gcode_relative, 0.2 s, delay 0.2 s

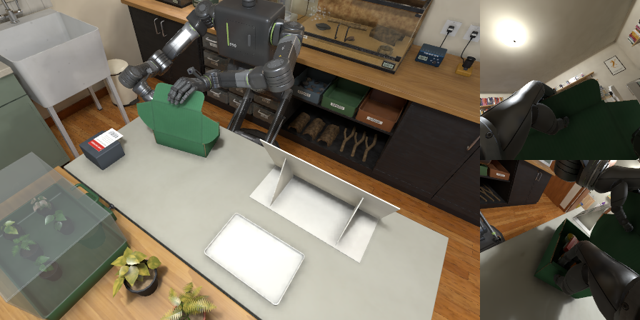R 509 -119 864, -2 14 -99, -16 98 14, 3, tips 12 35 123, 19 53 125, 3 53 124, -10 43 56, -22 41 51. L 568 -4 1032, 89 -14 -43, -44 -7 -89, 20, tips 15 -28 125, 21 -63 126, 4 -63 125, -13 -64 122, -28 -65 109. Base. Camera 1176 644 1660, -58 -34 -75, -52 86 1

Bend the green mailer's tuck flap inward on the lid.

T1 G91 G1 X0.4 Y0.0 Z-0.3 A0.0 B0.0 C0.0 S0.0
T1 M100 (index) 2.7 8.2 4.3
T1 M100 (middle) -0.4 1.2 1.0
T2 G91 G1 X-2.0 Y-1.5 Z2.6 A1.0 B-5.5 C0.3 S24.5
T2 M100 (thumb) 0.3 3.1 -0.4
T2 M100 (index) 0.0 -1.9 0.0
T2 M100 (middle) 0.0 -2.6 0.0
T2 M100 (ring) 0.0 -2.4 0.0
T2 M100 (little) 0.8 -3.6 0.0
